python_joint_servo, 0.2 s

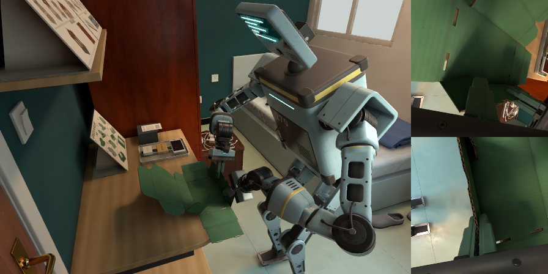R joints 64 39 -69 128 41 -75 -15, 387 -73 798, 26 37 -89, 96 -1 28, 3. L joints 61 46 -67 127 41 -51 81, 405 59 816, 33 -62 -71, -1 -76 65, 0. Torso joints 420. Base. Camera 709 795 1517, -25 -84 -49, -95 31 -3
right.servo_j([1.122, 0.689, -1.199, 2.227, 0.718, -1.316, -0.270])
right.gripper.move(0.003)
left.servo_j([1.069, 0.804, -1.177, 2.213, 0.724, -0.891, 1.418])
left.gripper.move(0.000)
torso.move(0.420)
base.move(0.000, 0.000, 0.000)

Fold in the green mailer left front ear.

right.servo_j([1.123, 0.686, -1.199, 2.222, 0.718, -1.319, -0.266])
right.gripper.move(0.000)
left.servo_j([1.125, 0.897, -1.183, 2.180, 0.859, -0.809, 1.330])
